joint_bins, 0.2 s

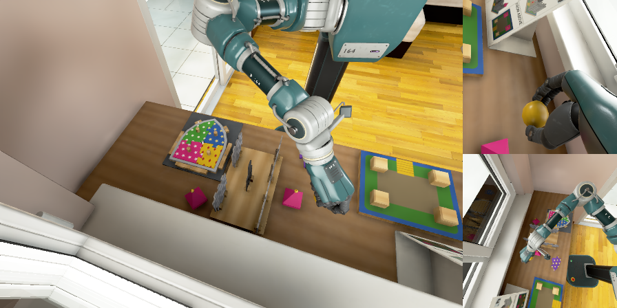R joints 114 49 -120 101 99 -39 6, 580 -122 159, 1 0 -100, 74 67 1, 37, tips 15 19 124, 24 70 125, 7 71 125, -10 41 57, -22 41 52. Torso joints 563. Base. Camera 802 -299 669, -53 -11 -84, -12 99 -5

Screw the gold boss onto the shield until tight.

126 155 144 131 157 105 66 58 128 128 128 128 128 128 128 128 128 128 129 127 127 129 127 128 128 128 128
